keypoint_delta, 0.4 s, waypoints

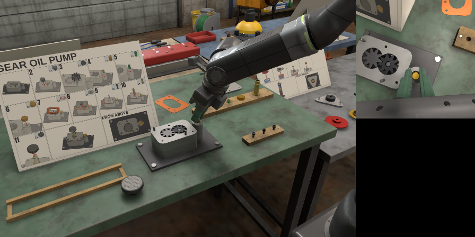R 44 470 743, -32 91 25, 62 0 79, 13. Camera 1401, -1 54 84, 100 3 0

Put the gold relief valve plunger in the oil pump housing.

R499503500492499489508499510
